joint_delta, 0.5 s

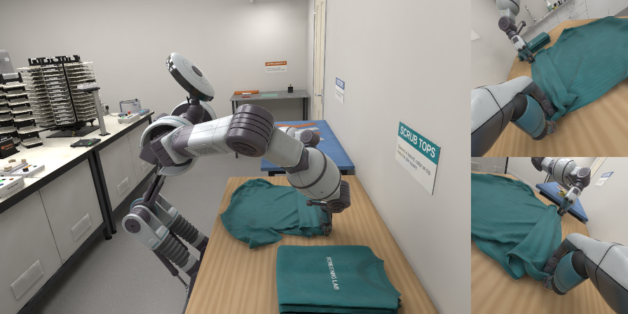R joints -32 139 29 99 -15 33 88, 690 -213 21, -1 1 -100, 7 100 1, 7, tips 21 43 153, 29 69 155, 6 71 154. L joints 74 52 -44 102 93 -77 -52, 669 218 22, 0 0 -100, -4 100 0, 13, tips 21 -39 153, 30 -71 155, 6 -74 154. Torso joints 390. Base. Camera 490 -1328 763, -13 93 -35, 99 11 -7

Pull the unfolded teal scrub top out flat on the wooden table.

R497503499498499498501493t500508500i500493500m500492500 L501497499500497500502488t500492500i500509500m500508500 B500500500
